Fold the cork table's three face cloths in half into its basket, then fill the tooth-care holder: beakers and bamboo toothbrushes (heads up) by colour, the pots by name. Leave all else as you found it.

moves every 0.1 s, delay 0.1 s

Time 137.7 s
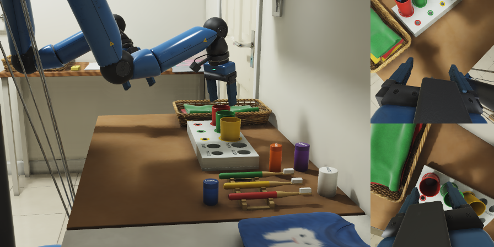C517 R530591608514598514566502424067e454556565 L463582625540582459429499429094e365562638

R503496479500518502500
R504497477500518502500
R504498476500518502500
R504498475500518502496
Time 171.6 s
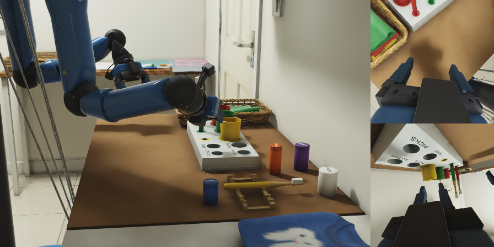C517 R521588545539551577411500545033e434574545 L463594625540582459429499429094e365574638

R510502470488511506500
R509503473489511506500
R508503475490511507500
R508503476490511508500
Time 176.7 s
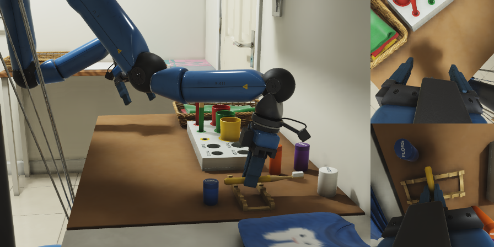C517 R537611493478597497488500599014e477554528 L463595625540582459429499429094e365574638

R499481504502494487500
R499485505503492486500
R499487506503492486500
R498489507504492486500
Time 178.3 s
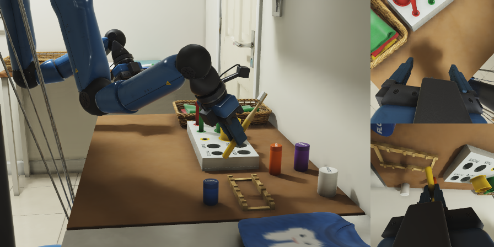C517 R532590510549580535442500581014e444571536 L463594625540582459429499429094e365574638

R493497519509490489500
R492498519509490490500
R492498519509490490500
R492499520510490491500
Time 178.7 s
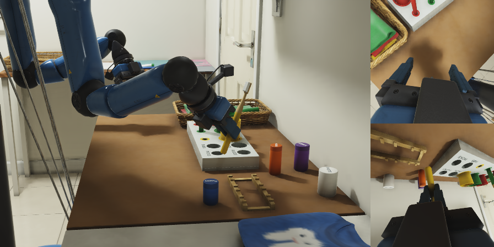C517 R530589518554568550432500573014e440572538 L463594625540582459429499429094e365574638

R491499521510489492500
R490499523510488492500
R490499525510489493500
R489500527510489493500
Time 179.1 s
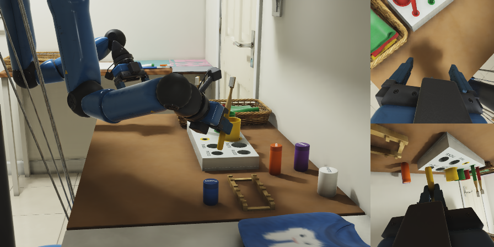C517 R526588527552552568420500561014e437573540 L463594625540582459429499429094e365574638

R488500531510489493500
R489500535510490495500
R490500538508491496500
R490501539507494497500
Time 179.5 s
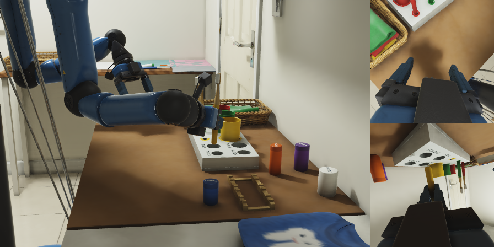C517 R520589543543534584411500546014e433574545 L463594625540582459429499429094e365574638

R491501538505496497500
R492503538504497498500
R493504537503498499500
R495506532
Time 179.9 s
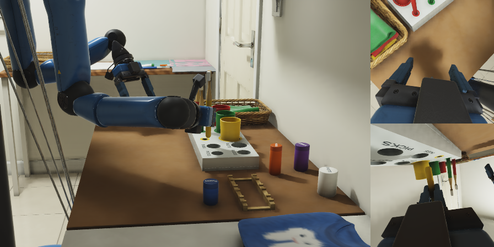C517 R517589558539527588409500540014e427574550 L463594625540582459429499429094e365574638

R497508526
R499507519
R500506512
R500503505
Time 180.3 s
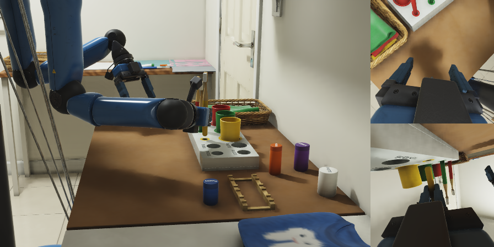C517 R516593571538526589408500540014e421574553 L463594625540582459429499429094e365574638

hold
hold
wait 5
R500501500
R500502501
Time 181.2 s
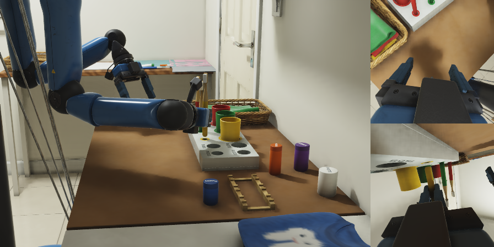C517 R516593571538526589408500540014e421574553 L463594625540582459429499429094e365574638

R500503501
R500504500
R500505500
R500505500
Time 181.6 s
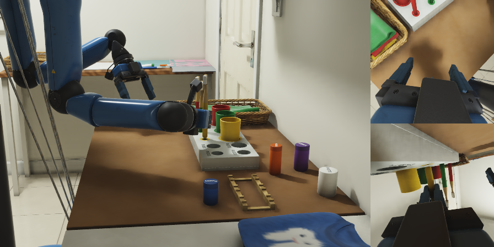C517 R516595572538526589408500540014e421574553 L463594625540582459429499429094e365574638

R500505500
R500505499
R499505500
R499505500
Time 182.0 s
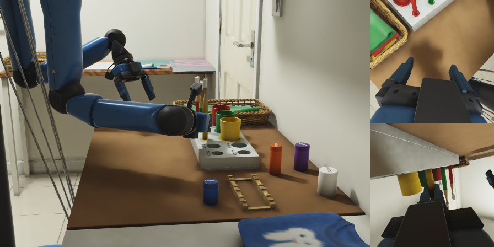C517 R516597571538526589408500540014e421574553 L463594625540582459429499429094e365574638

R500505500
R500505500
R500505500
R500505500
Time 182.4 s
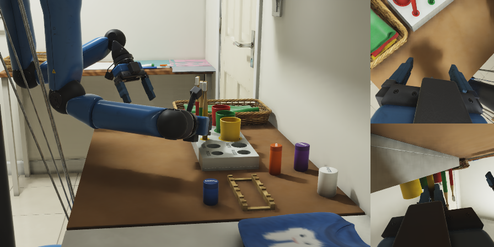C517 R516600572538526589408500540014e421574553 L463594625540582459429499429094e365574638

R500504500
R500504500
R500505500
R500505500
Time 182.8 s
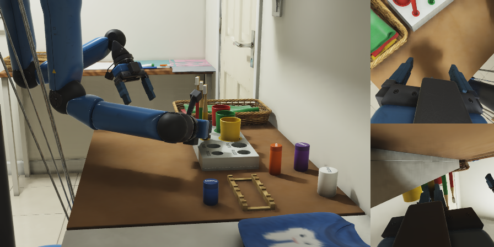C517 R516602572538526589408500540014e421574553 L463594625540582459429499429094e365574638

R500504500
hold
R500500500
hold
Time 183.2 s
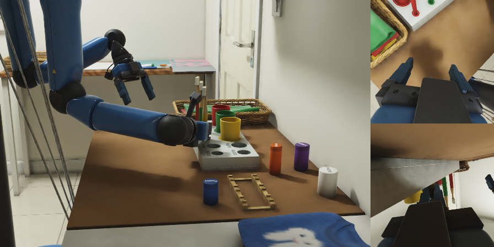C517 R515603572539525589408500540014e422574552 L462594625540582459429500429094e365574638

hold
hold
hold
hold
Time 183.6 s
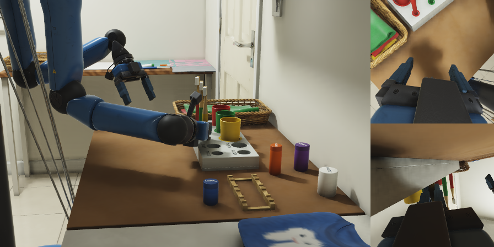C517 R516603572538526589408500540014e421574553 L463594625540582459429499429094e365574638

R500500500500499500519
hold
R500500500500500500500
hold
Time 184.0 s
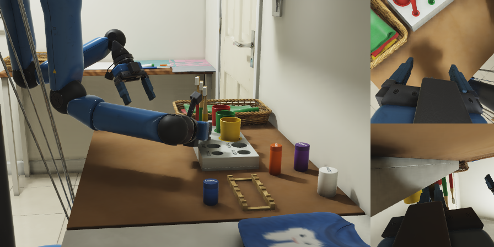C517 R516603572538526589408500539014e422574552 L463594625540582459429499429094e365574638

hold
hold
hold
hold
hold
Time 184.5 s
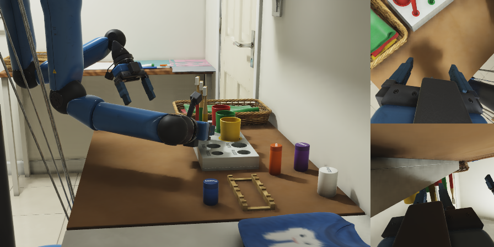C517 R515603572538526589408500539033e422574552 L463594625540582459429499429094e365574638

hold
hold
hold
hold
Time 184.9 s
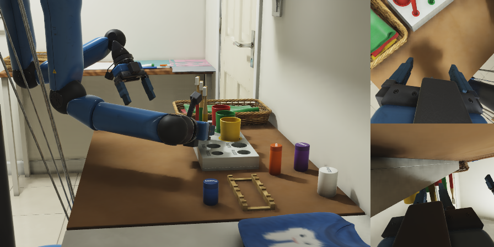C517 R515603572538526589408500539033e422574552 L463594625540582459429499429094e365574638

hold
R500499500 L500499500
R500494500e500494500 L500494500e500494500
R500486500e500486500 L500486500e500486500
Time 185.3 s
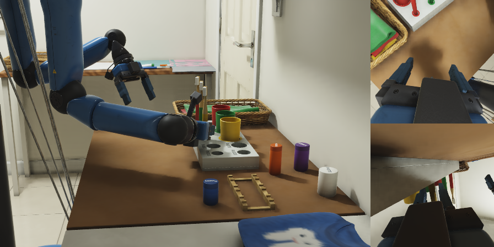C517 R516602572538526589408500539033e422574552 L463594625540582459429499429094e365574638

R500481500e500480500 L500481500e500480500
R500481500e500480500 L499481500e499480500
R500487500e500486500 L499487500e499486500
R500495500 L500495500
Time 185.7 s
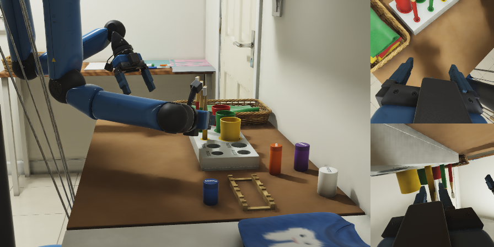C517 R516594572538526589408500539033e422566552 L462586625540582459429499429094e365566638

hold
hold
hold
hold
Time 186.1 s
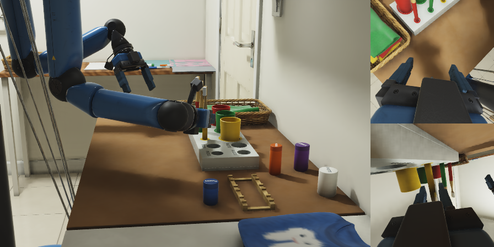C517 R516594572538526589408500539033e422566552 L463586625540582459429499429094e365566638

R498498496500499500500
R496498491499498500500
R494497485498497501500
R493496480497495501500
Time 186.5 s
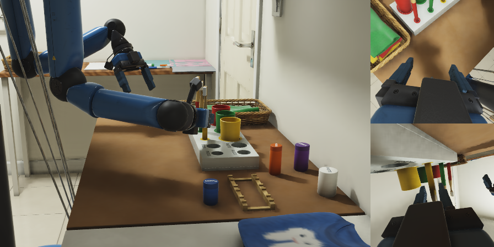C517 R514593568535527589407500537033e423566552 L463586625540582459429499429094e365566638

R497496477493495502500
R503497475488495504503
R507497476485496504500
R510497478484497504504
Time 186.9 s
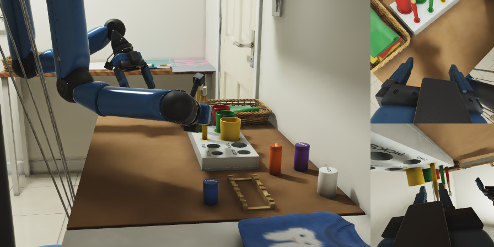C517 R514592558528540587405501531033e428566549 L463586625540582459429499429094e365566638

R512496480484497505500
R514497482484496505500
R516498483484496504500
R517499483484497504503
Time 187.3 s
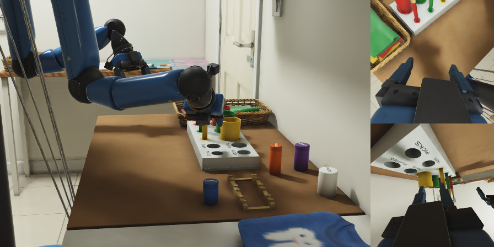C517 R520591550521562576403501525037e437565544 L463586625540582459429499429094e365566638

R517499484484497504500
R518500484484497504500
R519501483484497504500
R520501481484497504503
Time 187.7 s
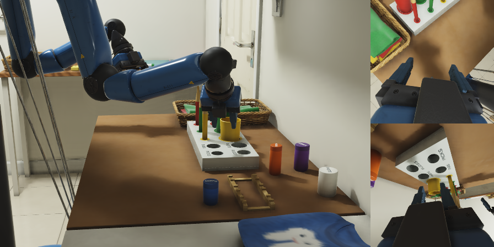C517 R528591542513579559402501521040e448562540 L463586625540582459429499429094e365566638

R522501480483498503500
R524501481483499503500
R526502481483499503500
R528502482483498503505
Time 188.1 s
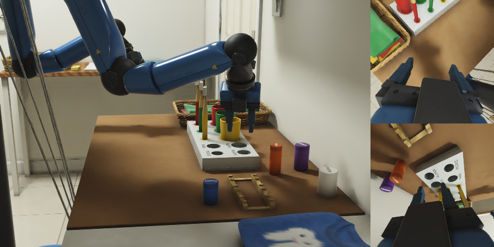C517 R538591534507592538402500517043e459558538 L463586625540582459429499429094e365566638

R529502484483498502500
R529502485484498502500
R528505487485499502500
R527510490486500502500
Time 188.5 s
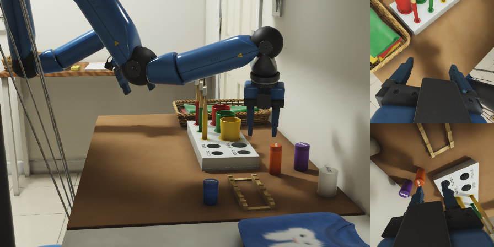C517 R552593526502599512401500514048e475550538 L463586625540582459429499429094e365566638

R519520494489500501500
R509527497493500500500
R503528499
R501524500
